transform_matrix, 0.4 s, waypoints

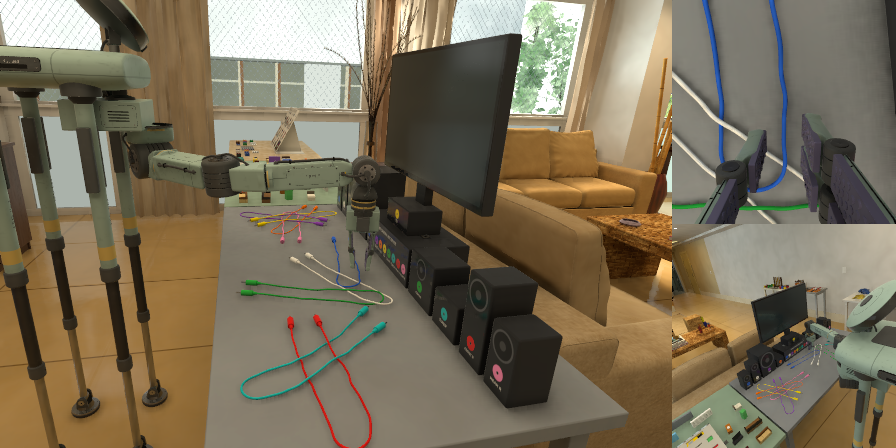R 790 -386 48, 0 0 -100, 97 -26 0, 26. Base. Camera 482 -1355 487, 23 92 -32, 97 -23 4
matrix: 0.256 0.967 0.001 0.790 0.967 -0.256 0.000 -0.386 0.001 0.001 -1.000 0.048; gripper: 0.026
base: 0.000 0.000 0.000

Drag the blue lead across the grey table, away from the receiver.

matrix: 0.255 0.967 0.002 0.789 0.967 -0.255 0.000 -0.387 0.001 0.002 -1.000 0.017
